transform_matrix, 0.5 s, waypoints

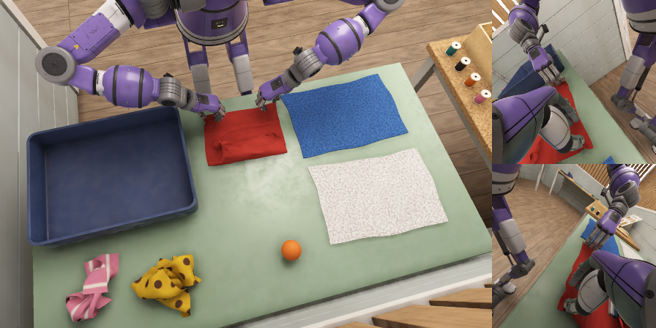R 284 -101 33, 1 0 -100, 1 100 0, 25, tips 15 27 125, 21 66 125, 4 67 125, -13 67 122. L 286 114 34, 0 0 -100, 1 100 0, 25, tips 15 -26 124, 21 -66 125, 4 -67 125, -12 -67 122. Base. Camera 883 -133 1040, -36 10 -93, 25 97 1
right matrix: -1.000 0.010 0.006 0.284 0.010 1.000 0.001 -0.101 -0.006 0.001 -1.000 0.033; gripper: 0.025; thumb: 0.015 0.027 0.125; index: 0.021 0.066 0.125; middle: 0.004 0.067 0.125; ring: -0.013 0.067 0.122
left matrix: -1.000 0.005 -0.005 0.286 0.005 1.000 -0.004 0.114 0.005 -0.004 -1.000 0.034; gripper: 0.025; thumb: 0.015 -0.026 0.124; index: 0.021 -0.066 0.125; middle: 0.004 -0.067 0.125; ring: -0.012 -0.067 0.122
base: 0.000 0.000 0.000

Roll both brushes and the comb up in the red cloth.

right matrix: -1.000 0.022 0.006 0.286 0.022 1.000 -0.001 -0.100 -0.006 -0.001 -1.000 0.011; gripper: 0.024; index: 0.021 0.067 0.125; middle: 0.004 0.068 0.125
left matrix: -1.000 0.005 -0.005 0.290 0.005 1.000 -0.004 0.113 0.005 -0.004 -1.000 0.013; index: 0.021 -0.067 0.126
